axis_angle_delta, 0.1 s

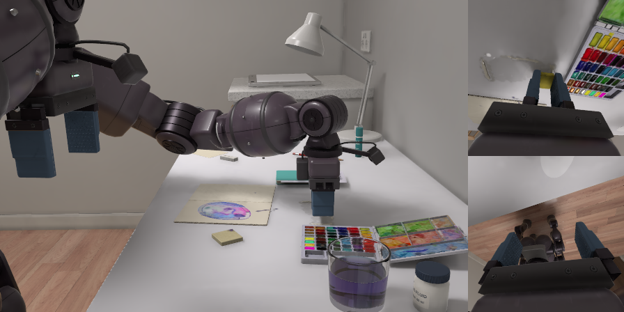R 586 -174 879, 0 0 -100, 0 -100 0, 94. L 888 193 683, 1 0 -100, 5 -100 0, 21. Camera 863 -645 1005, -16 95 -26, 99 16 -3

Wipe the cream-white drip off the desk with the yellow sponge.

right position: 0.0 0.0 0.0
left position: 0.0 0.0 0.0; rotation: -0.50 0.86 0.13 0.1; gripper: 2.1
